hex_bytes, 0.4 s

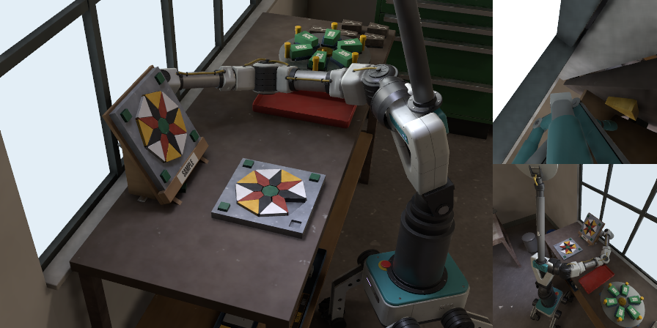R -359 1141 1443, -22 38 -90, 98 4 -22, 97, tips 0 78 158, -38 -32 86, 32 -18 52. Base. Camera 1974, -1 61 79, 100 1 0

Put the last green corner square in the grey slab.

8508898D077A8507E787180084B7D8800800800800800800800800800
